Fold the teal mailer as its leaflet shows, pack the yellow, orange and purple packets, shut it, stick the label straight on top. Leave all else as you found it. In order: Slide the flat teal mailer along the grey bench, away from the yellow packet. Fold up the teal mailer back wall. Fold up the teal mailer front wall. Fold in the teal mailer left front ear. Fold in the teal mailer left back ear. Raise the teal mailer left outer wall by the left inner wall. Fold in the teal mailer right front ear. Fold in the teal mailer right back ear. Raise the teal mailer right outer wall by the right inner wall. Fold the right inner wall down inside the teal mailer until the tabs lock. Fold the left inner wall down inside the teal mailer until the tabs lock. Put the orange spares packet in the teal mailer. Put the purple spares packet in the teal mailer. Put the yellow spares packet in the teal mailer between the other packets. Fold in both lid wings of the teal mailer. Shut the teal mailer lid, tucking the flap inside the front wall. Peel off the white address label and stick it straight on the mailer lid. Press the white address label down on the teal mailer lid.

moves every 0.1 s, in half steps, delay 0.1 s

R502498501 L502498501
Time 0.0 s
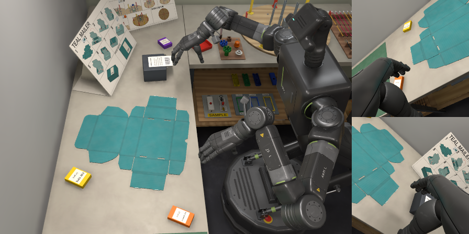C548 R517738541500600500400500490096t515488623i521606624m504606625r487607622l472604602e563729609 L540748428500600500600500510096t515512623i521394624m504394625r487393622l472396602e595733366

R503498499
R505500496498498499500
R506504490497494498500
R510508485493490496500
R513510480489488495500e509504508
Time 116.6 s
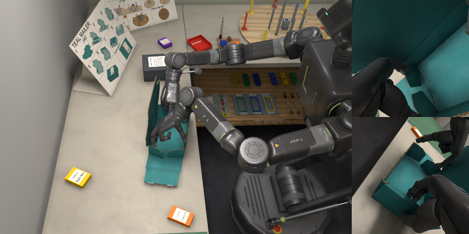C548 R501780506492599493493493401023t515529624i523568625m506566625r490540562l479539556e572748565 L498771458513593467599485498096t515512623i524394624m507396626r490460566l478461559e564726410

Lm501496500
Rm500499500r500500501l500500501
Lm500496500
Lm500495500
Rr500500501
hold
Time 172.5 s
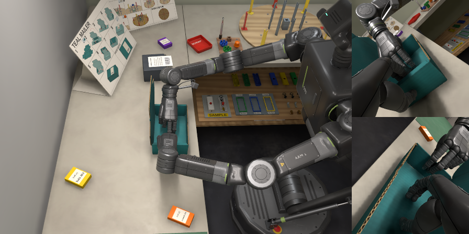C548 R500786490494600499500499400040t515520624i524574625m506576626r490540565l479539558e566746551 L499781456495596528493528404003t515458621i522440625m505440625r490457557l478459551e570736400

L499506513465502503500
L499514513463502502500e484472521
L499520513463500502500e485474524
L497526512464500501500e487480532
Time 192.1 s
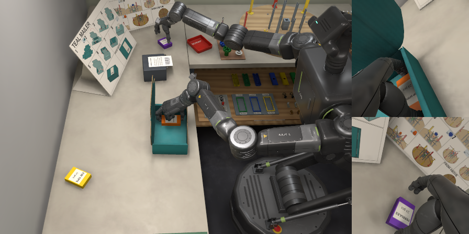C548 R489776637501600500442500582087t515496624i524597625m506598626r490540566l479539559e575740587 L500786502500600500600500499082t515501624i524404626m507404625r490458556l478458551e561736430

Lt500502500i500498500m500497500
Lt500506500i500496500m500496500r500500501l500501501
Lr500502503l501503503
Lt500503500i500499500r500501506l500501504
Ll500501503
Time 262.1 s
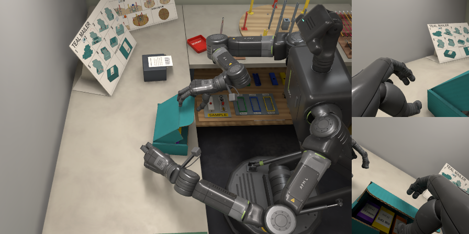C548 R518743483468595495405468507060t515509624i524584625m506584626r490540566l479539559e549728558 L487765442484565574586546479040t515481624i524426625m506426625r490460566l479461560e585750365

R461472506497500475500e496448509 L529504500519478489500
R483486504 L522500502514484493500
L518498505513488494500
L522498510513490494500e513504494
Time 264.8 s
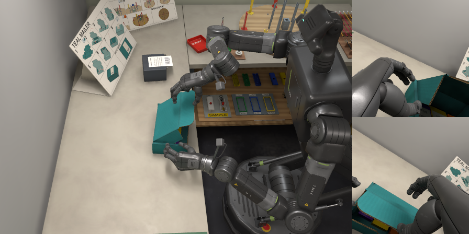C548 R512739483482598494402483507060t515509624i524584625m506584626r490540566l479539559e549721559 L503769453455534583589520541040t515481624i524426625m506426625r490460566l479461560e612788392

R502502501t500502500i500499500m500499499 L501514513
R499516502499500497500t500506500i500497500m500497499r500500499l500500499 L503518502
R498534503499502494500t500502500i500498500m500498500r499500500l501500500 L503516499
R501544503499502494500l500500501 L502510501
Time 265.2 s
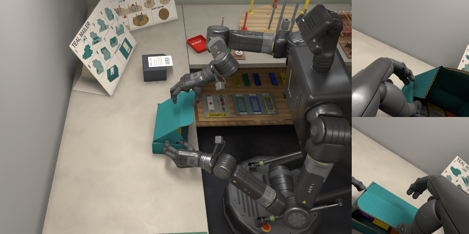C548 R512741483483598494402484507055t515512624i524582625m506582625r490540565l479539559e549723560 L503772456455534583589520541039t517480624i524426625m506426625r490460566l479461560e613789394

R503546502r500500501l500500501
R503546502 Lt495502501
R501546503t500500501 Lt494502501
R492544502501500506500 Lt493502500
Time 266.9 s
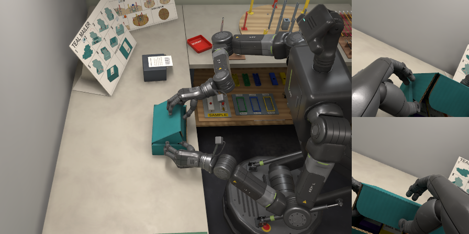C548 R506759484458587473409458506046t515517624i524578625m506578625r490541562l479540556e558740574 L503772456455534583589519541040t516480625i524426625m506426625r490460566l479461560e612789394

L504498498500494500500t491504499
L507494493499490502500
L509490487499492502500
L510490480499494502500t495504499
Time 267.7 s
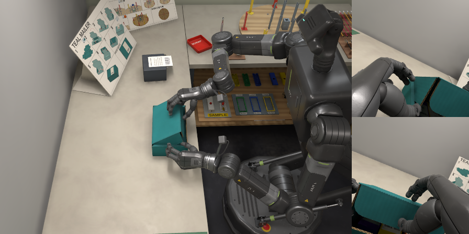C548 R506759484458587473409458506042t517518624i524575625m506575625r490541562l479540556e558740574 L504770453450533580586520546044t513485624i524426625m506426625r490460566l479461560e616791397

R492510502498490506500m500499500 L501514498t496498500
R493518500500488514500l500500499 Lt494498500
R502528501501492524500e520526517
R509538501498498525500e521534511
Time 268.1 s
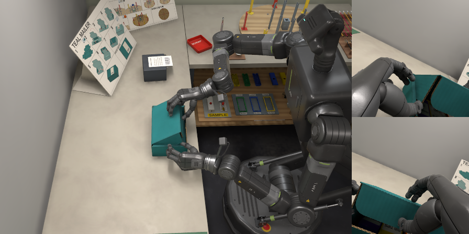C548 R506760484454584470412452501041t517518624i524574625m506574625r490541560l479540555e560743577 L505771453450533580586520546041t517481624i524426625m506426625r490460566l479461560e617791397

R513544501497500515500 Lt493500500
R512546500 Lt493499500
R506544502t498506500i500497500m500496500
Rr500498500 Lt493499499
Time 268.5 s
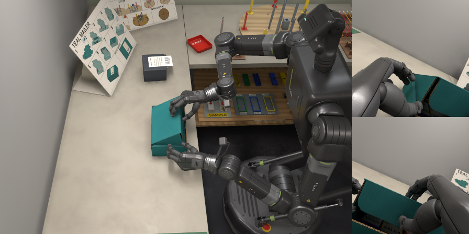C548 R507762484444578470419442500038t518522624i524575625m506576625r490544562l479540555e562745577 L505772453450533580586520546041t516482625i524426625m506426625r490460566l479461560e617791397

hold
Rr500498499 Lt492498499
R497538501495500492500t498502499i500497499m500495499r500499500
R488528500497500482500t499500500i500499500m500498500r500499500
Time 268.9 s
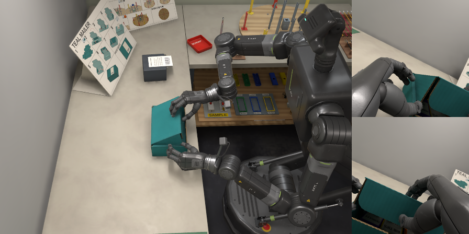C548 R508762484444578471419442500037t518524624i524575626m506577626r489544563l478540555e562745577 L505772453450533580587520546041t516481625i524426625m506426625r490460566l479461560e617791397

R481514497497498472500t500499500i500501500m500501500r501500500 L497504493
R474504495497498467500t500498500 L503494485498496499500t492499499
R474494495496496469500r500500501 L509482475498494499500
R482496498497498479500 L509474463
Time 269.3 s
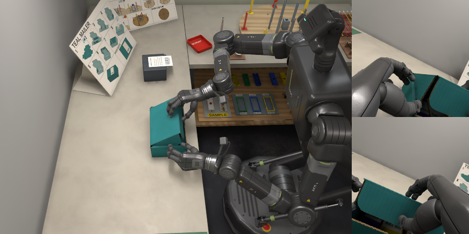C548 R505761483460586470410457498043t519520624i524577626m507580626r490544562l478540555e559740576 L506770451448534579586519548039t513480624i524426625m506426625r490460566l479461560e618791397

R490494501 L506470454t494501499
Rt496500500i499498500m500498499r501496503l500499505 L503470454t500501500
R502496501t497505499i499496499m500495498r501496502l500499504 L501470458t505501500e495476452
R502498501500500500500t498508499i499495499m500494498r500498500l501500501 L501480477t507501501e496484469
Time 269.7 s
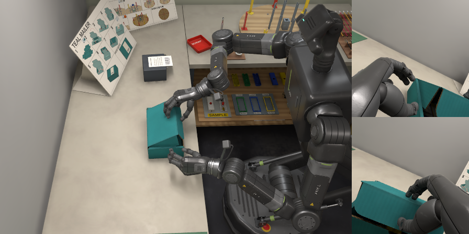C548 R504761483463588469408461498045t517518624i524576626m507580626r490541565l478539559e559739576 L506765442448534578585519548040t510481624i524426625m506426625r490460566l479461560e618787388

Rm500496499r500500497l501501498 L501490491e500492486
Rt500509499i500498500 Le501498498
Rr500500497l500501498
Rt501507499i500498500 L502500501
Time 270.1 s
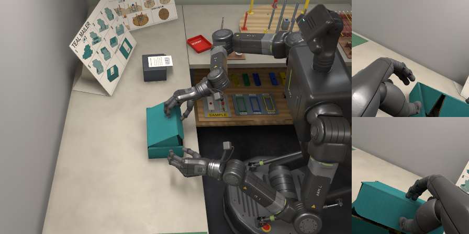C548 R504761483464588469408461498041t517520624i523574625m507579625r490541562l479540556e559739576 L506764441448534578585519548041t515481624i524426625m506426625r490460566l479461560e618786387

Rt501507499m499496500
R502500501i500497500r500501498l500500499
L501500503
Rr500501498l500500498
Rt501505499i500499499m500497499 L501500503
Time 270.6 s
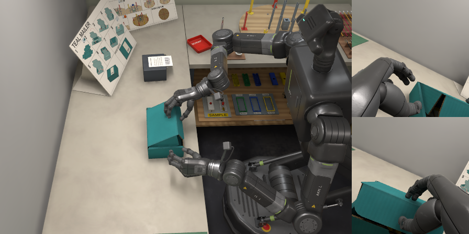C548 R504761483463588469408461498040t517521624i524573626m506578626r490542559l478540554e559739576 L506764441448534578585519548041t515481624i524426625m506426625r490460566l479461560e618786387

Rt500503500m500498500
Rt500502500r500500501l501500501
Rr500499502l501500502
Ri500500501 L494496501493502500500t500501500i500499500m500499500
Rt499502500r500499502 L479492499478506500500
Rm499499500l500499501 L466488497467510500500
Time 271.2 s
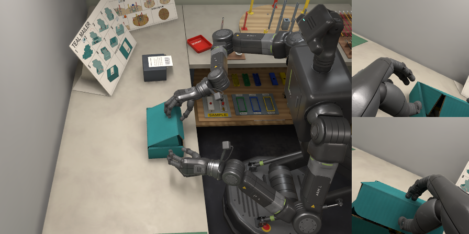C548 R504761483464588469408461498041t517520624i524574626m507578626r490541561l479540555e559739576 L504764441449539577586522546042t515482624i524425625m506425625r490460566l479461560e615785385

Rl500499501 L463488495463512498500
Rt499501500r500500501l500499502 L464488496463514498500
Rr500500502 L466486497462514500500
Ri500501500 L466488497464516501500
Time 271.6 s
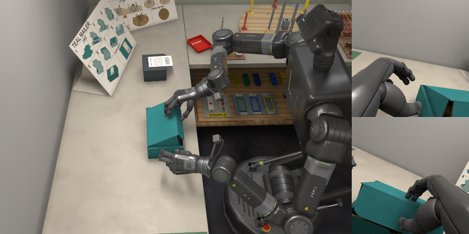C548 R504761483464588469408461498042t517519625i524574626m506578626r490541563l479539557e559739576 L497763440456558569590531530042t515482624i524425625m506425625r490460566l479461560e602774376

L469488497465516499500
L469488497465518499500
Rr500500501l500500501 L468488498467520500500
L467488500467520500500
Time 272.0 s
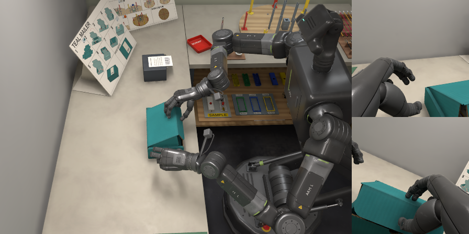C548 R504761483464588469408461498042t517519625i524575626m506578626r490541564l479539558e559739576 L490761438465574558593536510042t515482624i524425625m506425625r490460566l479461560e591763371

L468488501468522498500
L469490504469524497500
L470492507471524498500
L469492511472526499500
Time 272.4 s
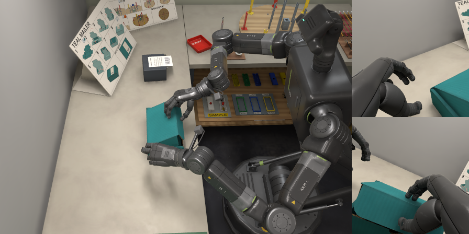C548 R504761483464588469408461498042t516519625i524575626m506578626r490541565l478539558e559739576 L484760438475586545593534487042t515482624i524425625m506425625r490460566l479461560e580754372

L470494514473528497500
L471494515473530497500
L474494519476530497500
L477496521478530498500
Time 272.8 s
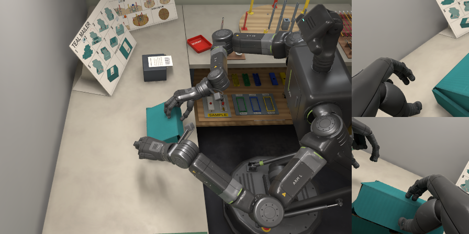C548 R504761483464588469408461498043t516519625i524575626m506578626r490541565l478539558e559739576 L478760440485593533589527463042t515482624i524425625m506425625r490460566l479461560e570748377

L479496522479532499500
L482498521478534500500
L484498521480534501500
L486498522483534501500
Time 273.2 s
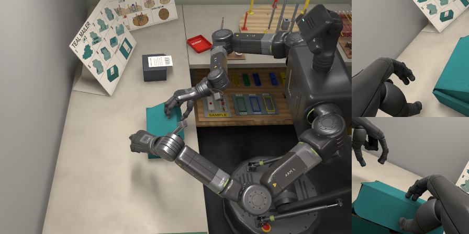C548 R504761483464588469408461498043t516519625i524575626m506578626r490541565l478539558e559739576 L474760444492597522578520440042t515482624i524425625m506425625r490460566l479461560e562742385

L486498522483534501500
L486498522483536504500
L488500523483536504500
L490500520485536505500
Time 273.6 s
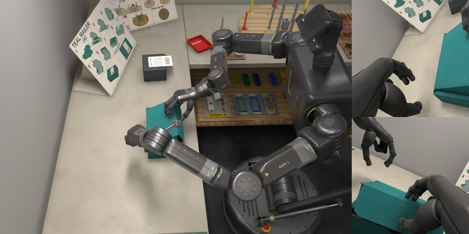C548 R504761483464588469408461498043t517519625i524575626m506578626r490541565l478539558e559739576 L471761448496599512560513421042t515482624i524425625m506425625r490460566l479461560e555737394

L492498516486536507500
L493498515486536510500
L494500513488534511500
L495498511490534512500
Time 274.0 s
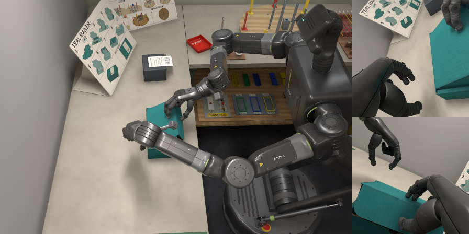C548 R504761483464588469408461498043t517519625i524575626m506578626r490541565l478539558e559739576 L469761451492600505538507408042t515482624i524425625m506425625r490460566l479461560e551732402

L496500509489534514500
L498502529490528512500
L497510564
L497518593
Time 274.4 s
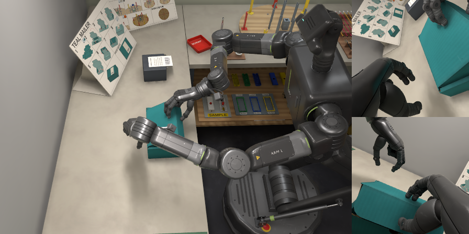C548 R504761483464588469408461498043t517519625i524575626m506578626r490541565l478539558e559739576 L468762457485599501520504402042t515482624i524425625m506425625r490460566l479461560e548730410

L499528602e489502562
L506546587e495514549
L512566567
L518562542
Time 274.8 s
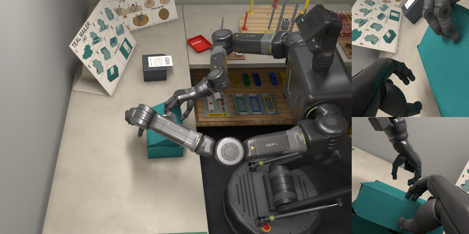C548 R504761483464588469408461498043t517519625i524575626m506578626r490541565l478539558e559739576 L468771475485599500520503402042t515482624i524425625m506425625r490460566l479461560e547733420

L525534521
R497498498 L523508505
R491496496500498500500
R484494495500496500500t499501499m501499499e496488500 L506498499
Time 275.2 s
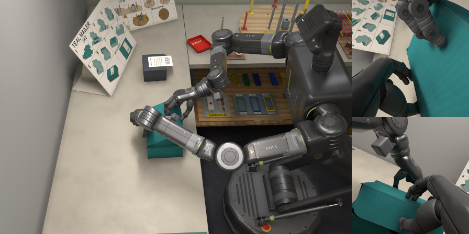C548 R503761483464588469408461498044t516518625i524575626m506578626r490541565l478539558e558739576 L471776477485599501520504402042t514482624i523425625m506425625r490460566l479461560e548738418

R480494494500494500500 Lt501500500
R478494493t499503500m501498500r500500501l501500501
R479494491500496500500m500498500 Lt502500500
R484494492499496502500t500506500r500500501 Li501500501
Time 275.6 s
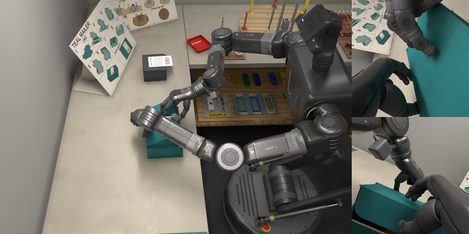C548 R499760482466588468408462495047t514513625i524575626m507576625r490541565l479539559e557737575 L471776477485599501520504402042t514482624i523425625m506425625r490460566l479461560e548738418

hold
Rt501509499 Lt503500500
Rt502510499
Rt502510499
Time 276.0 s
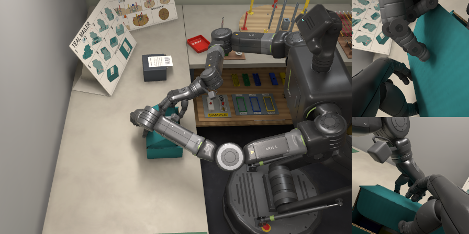C548 R498760481466588467408462493045t514515624i524575626m506575625r490541566l479539559e557737575 L471776477485599501520504402042t514482624i524424626m506425625r490460566l479461560e548738418

Rt502510499 Li501500499
Rt502510499 Lt504500500
hold
hold
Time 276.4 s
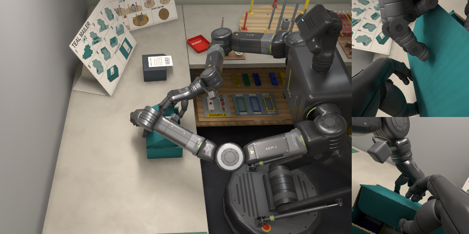C548 R498760481466588467408462493042t514518624i524575626m506575625r490541566l479539559e557737575 L471776477485599501520504402042t514482624i524425625m506425625r490460566l479461560e548738418

hold
R500506500500500512500t501504500i500498500
R500514500498500522500t501507499i500496499m500497499r500500499l500500499
R506524502496500528500t501510499i500494499m500495499r500500497l500500497 Lt504501500
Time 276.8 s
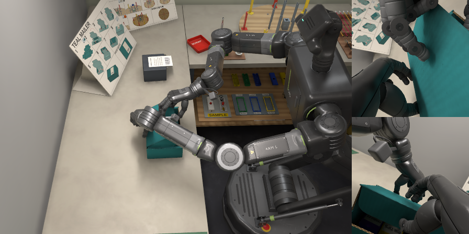C548 R498761481460585466411456493041t514518624i524573626m506575625r490541565l479539559e559739576 L471776477485599501520504402042t514482624i524425625m506425625r490460566l479461560e548738418

R513528501496500528500t501500500i500501500m500499500r500500501l500500501
R516530501497500519500t501503500i500499500r500500501l500500501e520536506
R517528499499500509500t500498500i500506500m500504501r500500502e511520502 Li500500501
R514516500503502495500i500504500r499499502e499502497 Lt503500501
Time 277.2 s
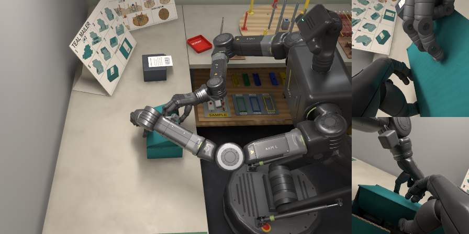C548 R501766481450579465417445494040t515517624i524572625m506574625r490541565l479539559e562746577 L471776477485599501520504402042t515482624i524425625m506425625r490460566l479461560e548738418

R513508499507504485500t500499500i500505500m500504500
R511500498509504482500t500499500i500504500m500503500 Li499500500
R514500497510504480500t500499500m500503500
R514500497510504480500t500497500i500504500m500503500r500500499
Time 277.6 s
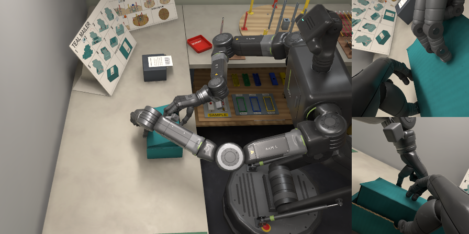C548 R503768482458586471411455493049t515514624i524578625m506580625r490540567l479539559e560744575 L471776477485599501520504402043t516482625i523425626m506425625r490460566l479461560e548738418

R516500498510504480500m500502500
R514506500510504478500t500496500i500505500m500504500
R513510499511504476500t500498500i500503500m499501500 Lt501499499
R510518499510502478500t500497500i500503500m499501499 Lt500499499
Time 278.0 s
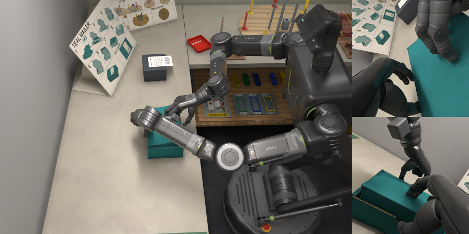C548 R506769482471593478405469493059t515511624i524583625m507586625r490540566l479539559e557741572 L472776477485599501520504402042t517482625i523425626m506425625r490460566l479461560e549738418

R508524498506502483500e492492490 Lt499500499
R507530500503500488500m500498500 L503498499
R504530500501500491500m500496500 Lt498501500
R503522502m500495500
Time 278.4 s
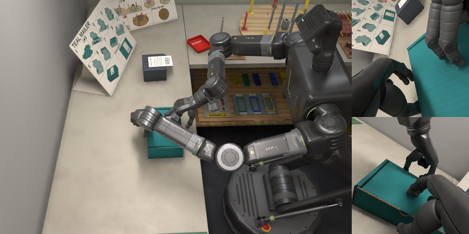C548 R507773482479596481403477493062t515509624i524584625m507589624r490540566l479539559e556740571 L472776477485599501520504402042t516482624i523425626m506425625r490460566l479461560e549738417

Rm499494501
Rm499493502
Rm499492502
Rm499491502
R504508500m499490502 L497492501
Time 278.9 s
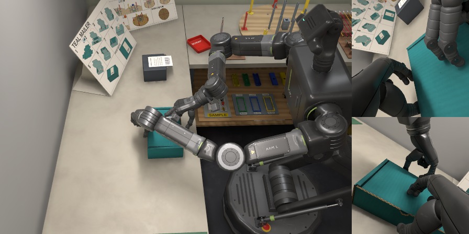C548 R507773482478596481403476493062t515509624i524584625m507589624r490540566l479539559e556740571 L472776477485599501520504402043t515482624i523425626m506425625r490460566l479461560e549738418

R504486500m498490502 L491486499
R503466499m498489501 L491470499
R503448499m499491500 L498448499
R503448499m501502499 L503430499
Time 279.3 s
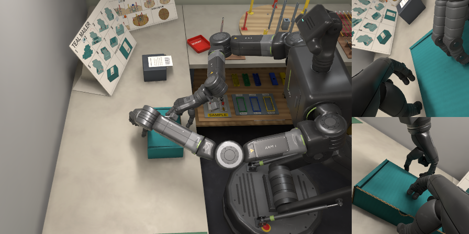C548 R507770482480596481403479493057t515509624i524584625m505579626r490540566l479539559e555738570 L470773477485599501520504402043t515482624i523425626m506425625r490460566l479461560e547735419

Rm501506499 L503426499
R503490499 L504444500
L503472502
L503492499
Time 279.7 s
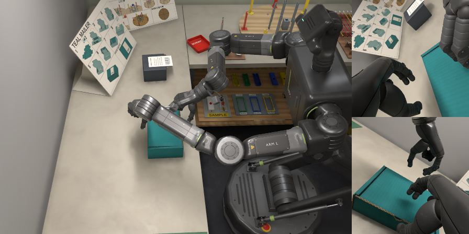C548 R508765482481596481402479493060t515509624i524584625m506584625r490540566l479539559e555736570 L470760477485599501520504402043t515482624i523425626m506425625r490460566l479461560e546729419

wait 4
R501498498
L503498499
hold
hold
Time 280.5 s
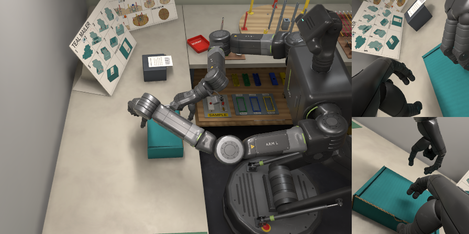C548 R508765482481596481402479493060t515509624i524584625m506584625r490540566l479539559e555736570 L470760477485599501520504402043t515482624i523425626m506425625r490460566l479461560e546729419

R504498543t500506500i500494500m500495500e517492540 L512496481503490499500t500495500i501506499m500505500
R504496586502502504500t500512500i500488500m500489500e537490579 L520494465505480496500
R508496614505504515500t500513500i500488500m500488500e554492597 L520496461506470494500i500506500m500505500
R510496614510506525500t500511500i500488500m500488500 L517494470507466493500t500497500i500504500m500505500
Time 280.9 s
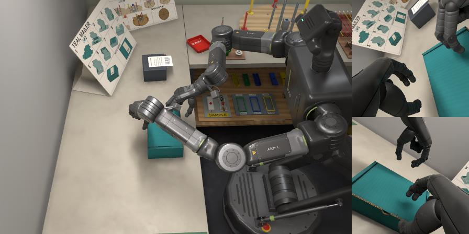C548 R508764495476596482403475494040t515519624i524574625m506575625r490540566l479539559e561734582 L473760472487599502532506405033t515478624i524430625m506429625r490460566l479461560e548733410

R510498614512508529500t500510500i500495500m500495500 L515496474508464491500t500497500e515512455
R509496608513508532500t500502500i500495500m500495500 L513496475510464492500t500497500
R509498608513510532500t500503500i500497500m500496500 L513498473508464491500t500499500i499500500m500501500
R510500611513510532500t500502500i500498500m500498500e585496571 L513496473508464491500t500495499i499503499m500503499r500500499l500500499
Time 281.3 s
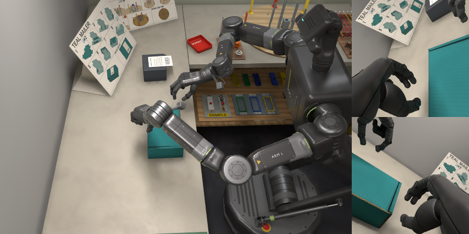C548 R509764518455589492411455496026t515526624i524566625m506567625r490540566l479539559e576735599 L475759467492600505555508417027t515475624i524433625m506433625r490460566l479461560e552736401

R508498610511508531500t501513497i499494498m500495498r500501498l500500499e589492564 L513494473507464493500t500499500i500501500m500501500r499500500l500501500
R508498610511508531500t500501500i500499500m500499500r500501500l500500501e593488559 L515496474507464493500t500497500i500501500m500502500l500500499
R508500610513508532500t501507498i499496499m500496499r500501498l500500499e592486552 L515498474508462491500t500491498i500504499m500504498r500500498l500500498
R508500610513510532500t499495501i500503501m500502501r500500501l501500501e587482542 L513496473510462492500t500499500i500499500m500499500r501500500l501500500
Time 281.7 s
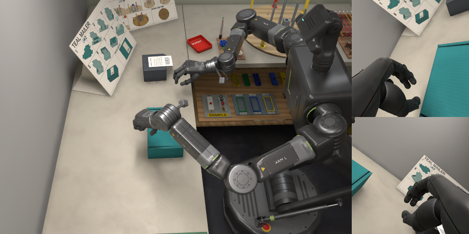C548 R509763541437577502423437497017t515532623i523563625m506564624r490541566l478539559e594732612 L478759462496600508575509434020t515471624i523435625m506436625r490460565l478461559e555738395

R507500607513510532500e582480536 L513496473509464494500t500502501r500500501
R506502609513510532500 L513496473507464493500l500500501
R505508608513508532500t500498501 L513498473508464491500
R505518608511508531500 L514496471508464491500
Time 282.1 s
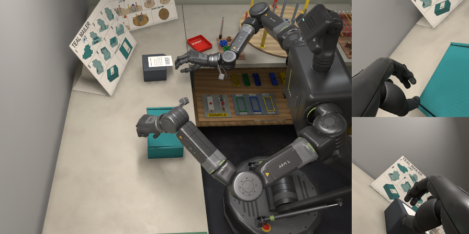C548 R510764564422561513438422496022t515528624i523565625m506566625r490540566l479539560e610728618 L480759457498599513590508456024t515473625i523433625m506434625r490460566l479461559e558739390

R502532604508506522500 L518496464507468493500
R500538593 L522496462506474494500
R500526559502500504500 L516498472503484495500
R500508522 L506498487
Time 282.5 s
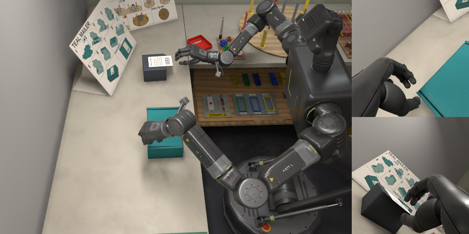C548 R510770582417553516446416494022t515528625i523566625m506566625r490540566l479539560e616726619 L484758451499598517596505474024t515473625i523433625m506434625r490460566l478461559e561741385

hold
R501498498
hold
hold
R502496497
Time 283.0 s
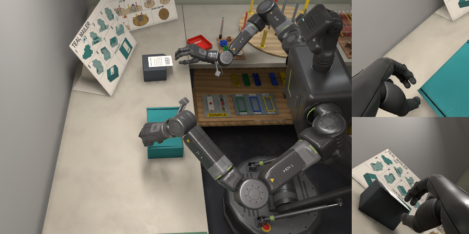C548 R510771583417553517446416494022t515528625i523566625m506566625r490540566l479539560e616726619 L484758450500599517596505474024t515473625i523433625m506434625r490460566l478461559e561740385

R500494496 L502496497
hold
hold
hold
R483498494
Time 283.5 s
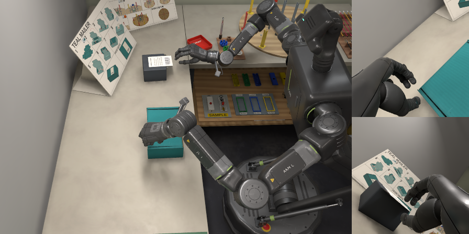C548 R509770582417553517446416494022t515528625i523566625m506566625r490540566l479539560e616726619 L484758450500599517596505474024t515473625i523433625m506434625r490460566l478461559e561740385

R462498490
R447498487
R450498489
R468498494
